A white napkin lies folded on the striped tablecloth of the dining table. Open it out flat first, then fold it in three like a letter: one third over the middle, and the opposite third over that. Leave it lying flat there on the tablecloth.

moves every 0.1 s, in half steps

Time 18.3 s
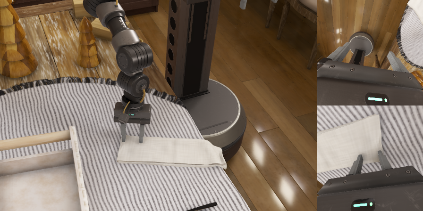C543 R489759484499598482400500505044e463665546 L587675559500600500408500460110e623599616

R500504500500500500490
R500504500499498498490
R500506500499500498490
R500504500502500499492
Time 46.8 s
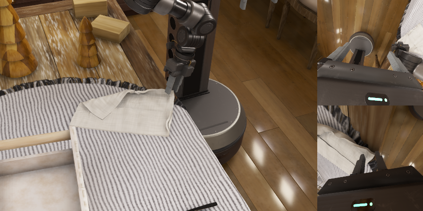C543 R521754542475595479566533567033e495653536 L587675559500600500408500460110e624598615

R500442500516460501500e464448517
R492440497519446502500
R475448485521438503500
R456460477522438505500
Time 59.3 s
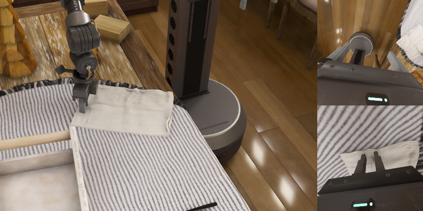C543 R444759520491600501511500599023e433667573 L587675559500600500408500460110e624598614

R501502511500500500490
R501502511500500500490
R501504513500500500493
R501502513
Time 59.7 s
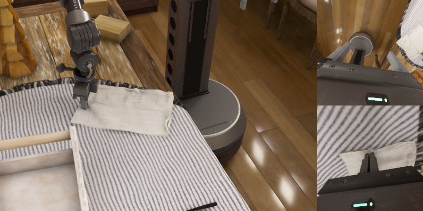C543 R445759523491600500511500599003e432667574 L587675559500600500408500460110e624598614

R499502512503500501495
hold
R500504504
hold
R499502503
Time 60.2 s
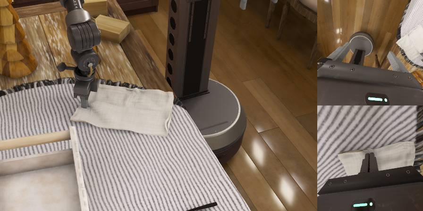C543 R445759524491600501511500599002e431667575 L587675559500600500408500460110e624598614

R499502503
hold
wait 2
R500488500
R498472496
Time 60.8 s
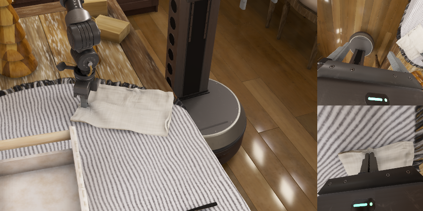C543 R445758524491600501511499599002e431667575 L587675559500600500408500460110e624598614

R497454484
R495444476
R497452475500500500500
R499468478
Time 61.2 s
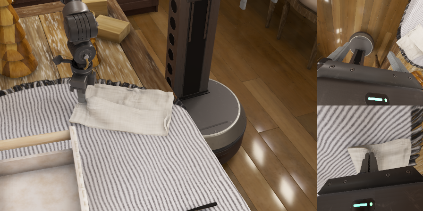C543 R444749520491600501510499599002e432665574 L587675559500600500408500460110e624598614

R499484487
hold
hold
hold
hold
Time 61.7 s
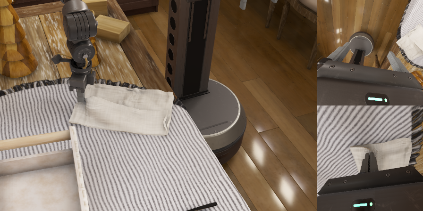C543 R444747518491600501510499599002e433664573 L587675559500600500408500460110e624598614

R500488487e506486493
R496474469497500499500e516476482 Le501500497
R492462440e531472463
R488464422496500500500e547472449
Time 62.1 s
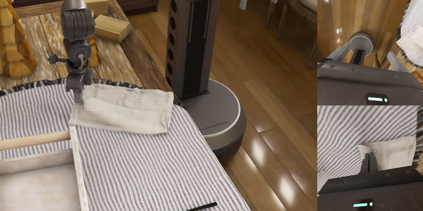C543 R442741510492600500510501599002e436661569 L587675559500600500409500460110e624598614

R485476407494500501500
R484492404492500502500
R484516406492500502500
R484536410492500502500
